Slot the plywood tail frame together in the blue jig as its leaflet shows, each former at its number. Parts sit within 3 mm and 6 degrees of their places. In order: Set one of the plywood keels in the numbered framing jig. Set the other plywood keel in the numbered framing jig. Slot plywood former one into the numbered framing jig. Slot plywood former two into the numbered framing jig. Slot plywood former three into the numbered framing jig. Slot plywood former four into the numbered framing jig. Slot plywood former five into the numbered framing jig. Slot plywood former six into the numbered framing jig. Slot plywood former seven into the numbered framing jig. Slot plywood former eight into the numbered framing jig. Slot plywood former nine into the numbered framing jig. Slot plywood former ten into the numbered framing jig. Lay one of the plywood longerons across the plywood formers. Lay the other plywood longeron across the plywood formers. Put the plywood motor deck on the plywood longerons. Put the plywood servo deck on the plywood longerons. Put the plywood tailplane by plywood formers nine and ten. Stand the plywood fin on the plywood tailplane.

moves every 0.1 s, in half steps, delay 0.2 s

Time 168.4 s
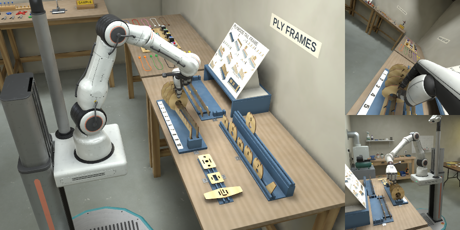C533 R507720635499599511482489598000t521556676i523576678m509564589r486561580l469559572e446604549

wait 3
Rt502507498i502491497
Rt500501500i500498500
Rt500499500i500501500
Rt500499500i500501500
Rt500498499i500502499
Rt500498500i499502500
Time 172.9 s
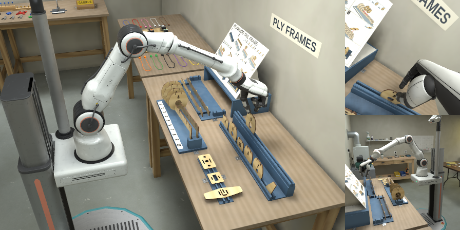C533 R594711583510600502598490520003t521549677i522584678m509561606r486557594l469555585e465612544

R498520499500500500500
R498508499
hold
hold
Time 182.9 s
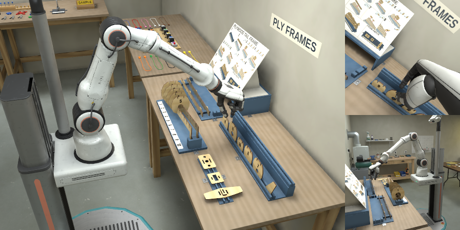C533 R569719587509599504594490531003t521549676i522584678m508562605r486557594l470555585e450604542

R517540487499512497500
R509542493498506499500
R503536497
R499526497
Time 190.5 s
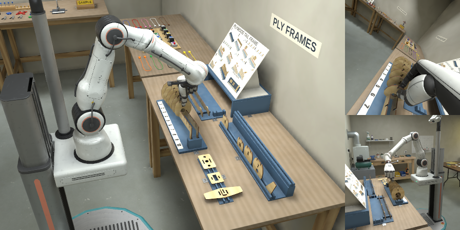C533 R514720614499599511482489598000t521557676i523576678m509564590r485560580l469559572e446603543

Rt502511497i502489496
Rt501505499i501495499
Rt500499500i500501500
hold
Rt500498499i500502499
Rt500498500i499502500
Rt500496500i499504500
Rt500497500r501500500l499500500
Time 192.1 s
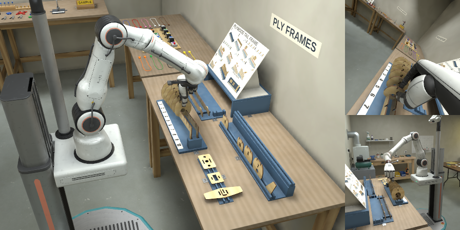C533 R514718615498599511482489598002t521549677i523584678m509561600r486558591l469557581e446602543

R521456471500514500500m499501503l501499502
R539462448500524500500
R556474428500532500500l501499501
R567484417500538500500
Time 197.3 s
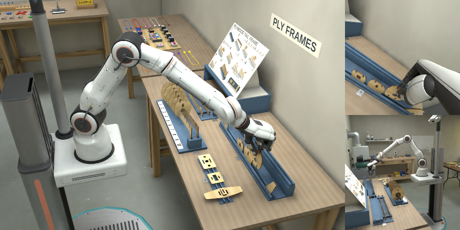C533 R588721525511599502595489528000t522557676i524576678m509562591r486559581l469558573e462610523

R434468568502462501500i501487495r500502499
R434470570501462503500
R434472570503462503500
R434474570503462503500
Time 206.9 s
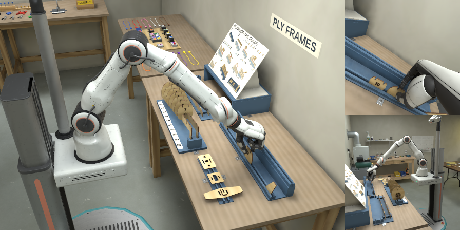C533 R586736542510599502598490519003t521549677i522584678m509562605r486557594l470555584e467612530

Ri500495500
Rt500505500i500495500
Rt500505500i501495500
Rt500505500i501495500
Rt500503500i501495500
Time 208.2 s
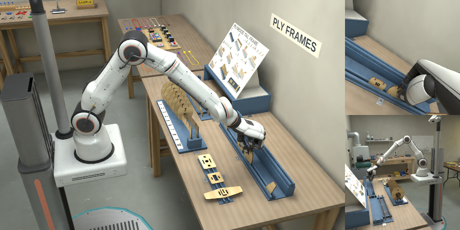C533 R586736542510599502598490519000t521556676i523576678m509562598r486557588l470557579e467612530

R495462502498496499500m500500496r499501496l500501497
R482456511498490499500m500500496r500501496l500501497
R467452522500482500500
R455454531502472501500m500501497r500502498l500501498
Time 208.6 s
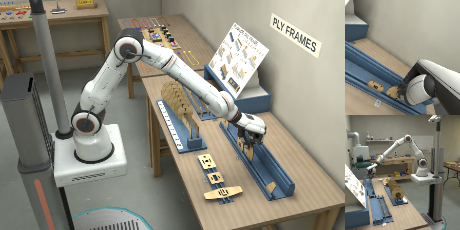C533 R585729543511599501597489521000t521556676i523576678m509562593r486558583l469558575e463610530

R446458539502464501500
R444464540502462501500
R441468541501462503500m500501499r499502499
R442470539501462503500
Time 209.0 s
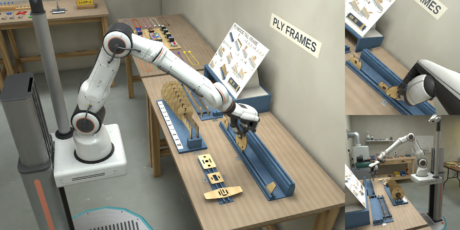C533 R576719551511599503590489542000t521556676i523576678m509564590r486560580l469559573e455605530

R442472539501462503500
R444474540501464503500
R443476542501464503500
R443478542501462503500
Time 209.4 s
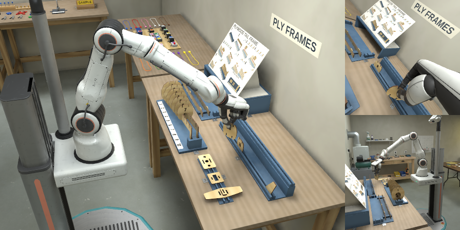C533 R562712561509599506573489567000t521556676i523576678m509564589r485561580l469559572e446602531

R443476542503462503500
R443478542503462503500
R443480542501462503500
R444482540501462503500
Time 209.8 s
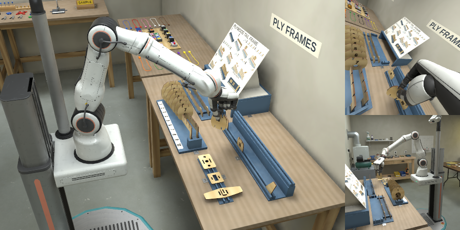C533 R551708569507599508555490583000t521556676i523576678m509564589r485561580l469559572e442600531

R446482541501462503500
R445484542501464503500
R445486542501464503500
R443486542503462503500
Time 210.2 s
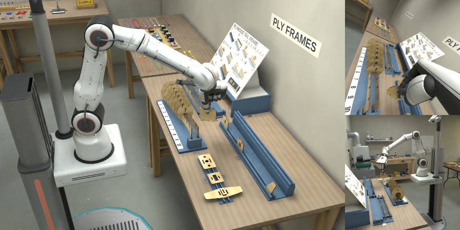C533 R540704578505599509529490595000t521556676i523576678m509564589r485561580l469559572e439600532

R443488542501462503500
R445494542501462503500
R448500539501464503500
R455512533501470503500
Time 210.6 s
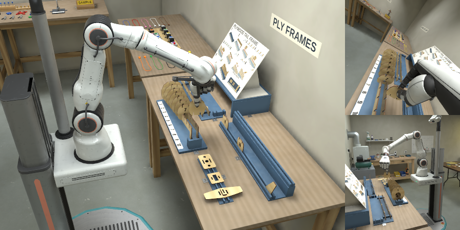C533 R527702587502600509502490600000t521556676i523576678m509564589r485561580l469559572e438599534

R466522524501478503500
R483526513
R494522504
R499514497
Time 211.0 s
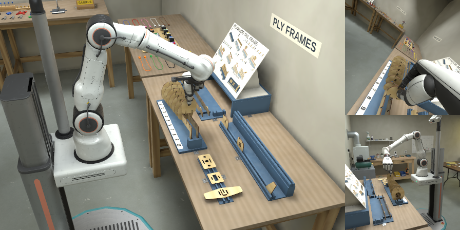C533 R519705594500600509483491598000t521556676i523576678m509564589r485561580l469559572e439600536

R499508497502500501500
hold
hold
hold
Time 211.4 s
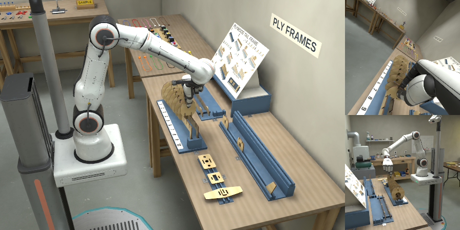C533 R519708594499599510482490598000t521556676i523576678m509564589r485561580l469559572e441600536

R499504497502498501500
R499512497
R499518497502498501500
R499520497
R499526497
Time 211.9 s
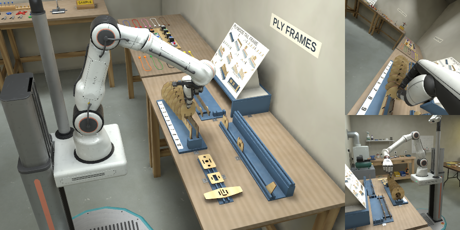C533 R519710594498599511482489598000t521556676i523576678m509564589r485561580l469559572e443601536

R498530499
R498528499
R496524499
R498518499
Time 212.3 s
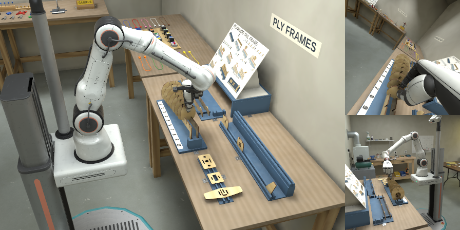C533 R519715594498599512481488598000t521556676i523576678m509564589r485561580l469559572e446602537

R497510501
hold
R498502499
hold
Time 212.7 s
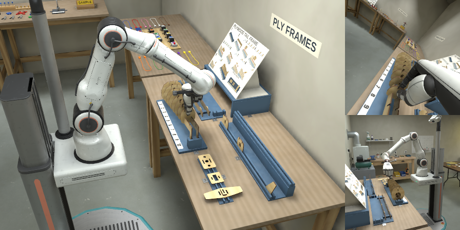C533 R519720594498599512481488598000t521556676i523576678m509564589r485561580l469559572e448603537

hold
R498498499
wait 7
Rt502510497i502490496
Rt500503499i500497499
Rt500499500i500501500r501500500l499500500
Rt500499500i500501500
Rt500498500i500502500
Rt500498500i499502500
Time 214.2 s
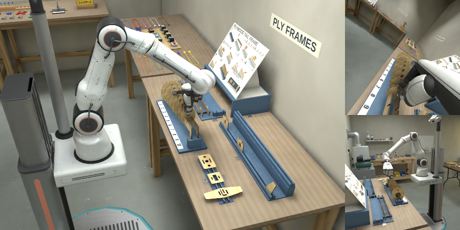C533 R519719595498599511481488598000t521554676i523577678m509564589r486561580l468559572e448603537

Rt500495500i499507500m500500503r499499502l501500502
Rt500495500i499506500m500498506l502496504
Rt500497500m500498511r500497508l501498504
Rm500499505r500498505l501498507
R499494497m500500503l501499506
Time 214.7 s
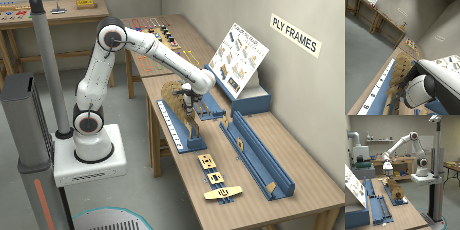C533 R519719595498599512481488598002t521550676i522582678m509564592r486560582l468558574e448603537

R499476497m499500503r500500503l501500504
R501458498500502500500l501500502
R510454501500512500500m500500503r500500503l501500503
R520462505500520500500m500500503r500500503l500500502
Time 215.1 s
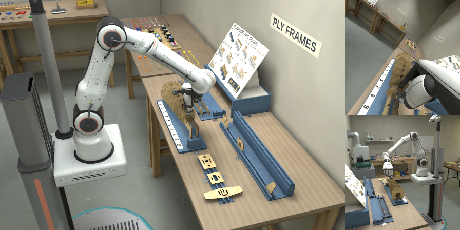C533 R519718594498599512481488598003t521549676i522584678m509562599r486558588l469556581e447602537

R530478506500528500500m500500503r500500503l500500502
R535492508500534500500m500500503r500500503
R537500509500538500500r500499502
R537504509501538498500
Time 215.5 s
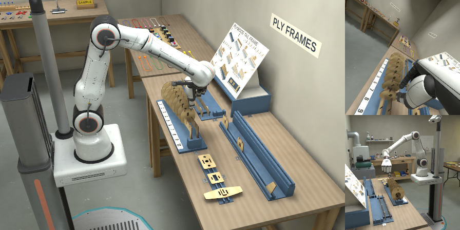C533 R523710595500599512495488599003t521549676i522584678m509562604r486558592l469556584e442601536

R537506509499538497500
R537508509499538497500
R537508509501536498500
R539510509501536498500
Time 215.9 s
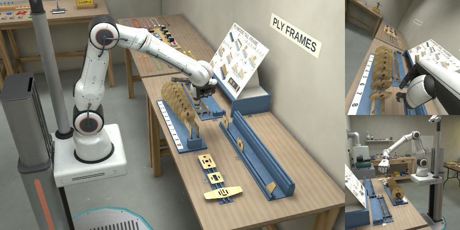C533 R533711598502599510527489596003t521549676i522584678m509562605r486557594l470556585e441600537

R539512509499538497500
R537514510499538496500
R537514510499538496500
R537514509499538497500
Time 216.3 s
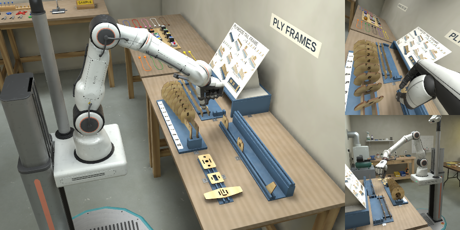C533 R541713600504599509549490587003t521549676i522584678m509562605r486557594l470556585e441601538

R539514509499538497500
R537516509499536497500
R531516509499530497500
R525512507499524497500
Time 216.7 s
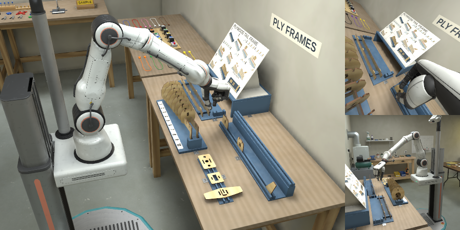C533 R551717602506600507574491567003t521549676i522584678m509562605r486557594l470556585e444602541

R521510505499522497500
R518508504499520497500
R515508505499516497500
R514508503499514497500
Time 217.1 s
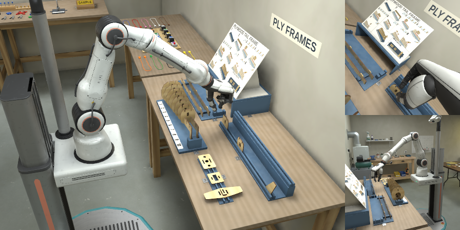C533 R556720603508600506584491553003t521549676i522584678m509562605r486557594l470556585e447603543

R514508503501514498500
R512508502501516498500
R514510503500516500500
R516508501500516500500
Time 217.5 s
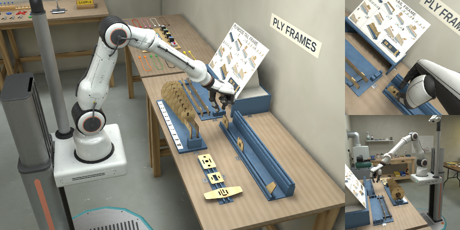C533 R560722604509600504590490543003t521549676i522584678m509562605r486557594l470556585e449604546

R516510501499516497500
R516512501499516497500
R518510502501516498500
R518520502500516500500
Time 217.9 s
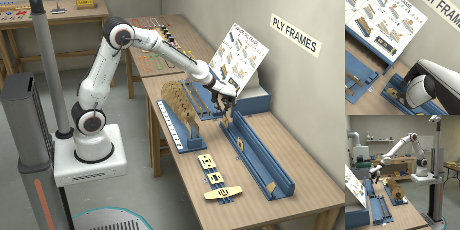C533 R563725605509600503594490533003t521549676i522584678m509562605r486557594l470556585e452606548

R516534503500516500500
R510540501499512497500
R504536499
R499530497
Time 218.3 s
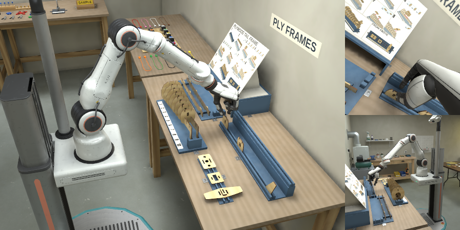C533 R567730606509600502597491521003t521549676i522584678m509562605r486557594l470556585e457609552

R499524497500500500500
R499510497
R499502497
hold
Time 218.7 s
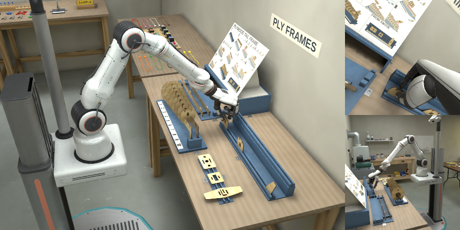C533 R568737606510600501598490519003t521549676i522584678m509562605r486557594l470556585e460612555

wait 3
R499498497
R499498496
hold
hold
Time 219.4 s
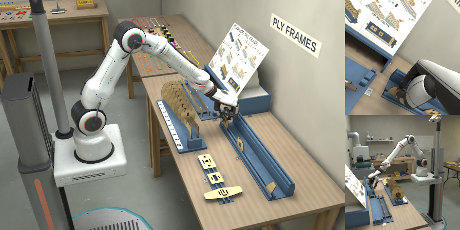C533 R568738606510599501598490519003t521549676i522584678m509562605r486557594l470556585e460612555

hold
Rt500504500i500495500
Ri501495500
Rt501504500i501494500
Rt500504500i501494500
Rt500504500i500494500
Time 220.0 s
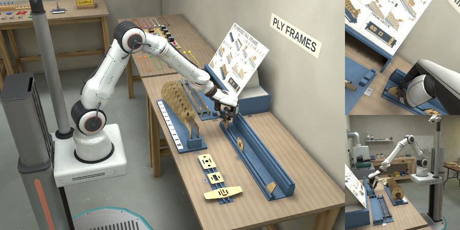C533 R568738606510600501598490519000t521552676i523580678m509562605r486557594l470556585e461612555

Rt500504500
Rt501504499i501494498m500500499r500500499l501500499
Rt501509496i502489495m500500496r500500496l501500496
Rt502515494i503485493m500499495
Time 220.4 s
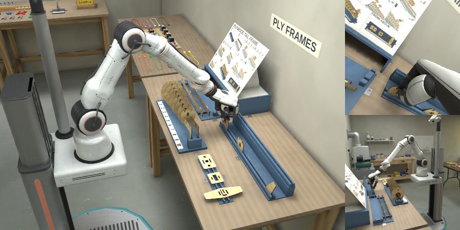C533 R568738606510599501598490519000t521554677i523576679m509562605r486557594l470556585e461612555

Rm500500495r500500496l501500496
R498494499i502485495m500500496r500500496l501501496
R498484499t501513496i502485495m500500496r500500496
R498474499m500500496r500501496l500501497
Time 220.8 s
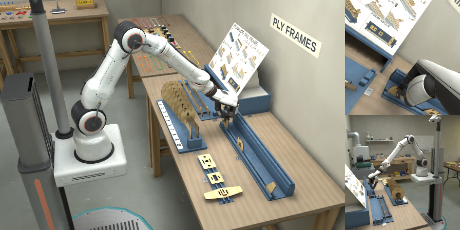C533 R568738606510600501598490519000t522556676i524575678m509562599r486557589l470556580e460612555

R499468497m500500496r499501496l500501497
R495462496500496500500m500500496r499501496l500501497
R488452492500490500500m500500496r499501496l500501497
R481450487502484501500
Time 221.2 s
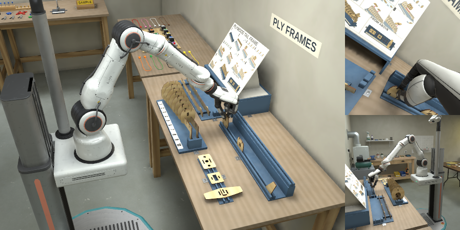C533 R568733606510599501598490519000t521555676i523575678m509562595r486557584l470558576e458611554

R481462487502482501500m500501497r500502498l500501498
R481476489499484502500
R482482492499486502500
R482478492500484500500m500501499r499502499
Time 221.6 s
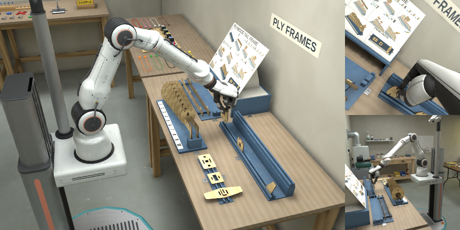C533 R565724604510599503595489529000t521555676i523575678m509563591r486558580l469559573e452606549

R482480490500484500500
R482480490502484501500
R482482492501484503500
R482482492499484502500
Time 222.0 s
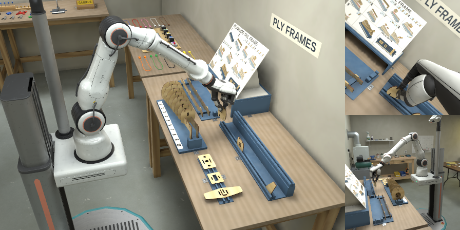C533 R562720603510599503591490540000t521555676i523575678m509564589r485560579l469559572e449604546

R482482492500484500500
R479480488502482501500
R475474485502478501500
R473474486500474500500
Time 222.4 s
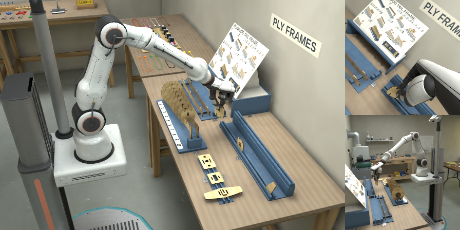C533 R558717601509599504586490550000t521555676i523575678m509564589r485561579l469559572e445602543

R468472483500468500500
R464470481501464503500
R463468479501464503500
R461470478499462502500
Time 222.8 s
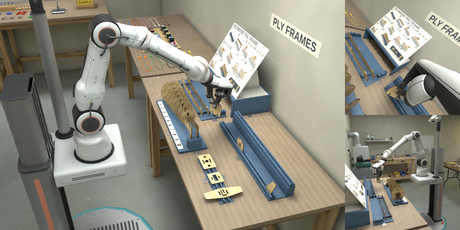C533 R552711598509599506574489566000t521555676i523575678m509564589r485561579l469559572e440600539

R461472478499462502500
R461474478501462503500
R461476478501462503500
R463480479499462502500
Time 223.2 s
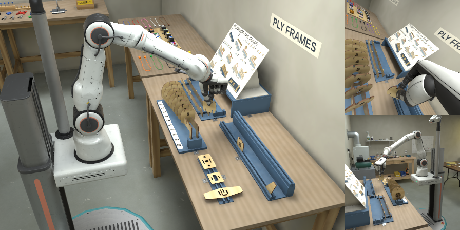C533 R544705595507599508553489584000t521555676i523575678m509564589r485561579l469559572e436599536

R461482478499462504500
R461484478499464504500
R461488478499464504500
R461492478499462504500
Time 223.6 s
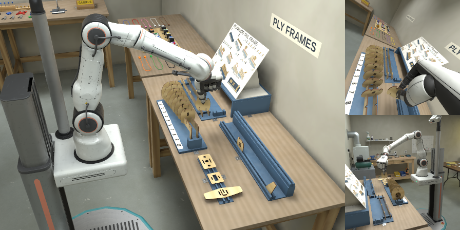C533 R536700591505599510528489595000t521555676i523575678m509564589r485561579l469559572e435599534

R463500479499462504500
R461506478499462504500
R468522483497468503500
R475538485497476503500
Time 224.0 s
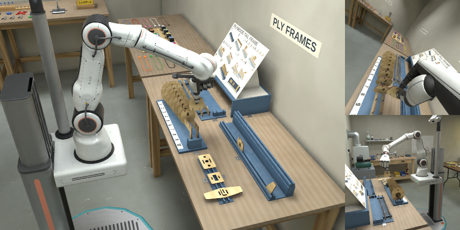C533 R526698586502599512497489599000t521555676i523575678m509564589r485561579l469559572e437599533

R484540490499486504500
R493530496
R499518497
R499514497
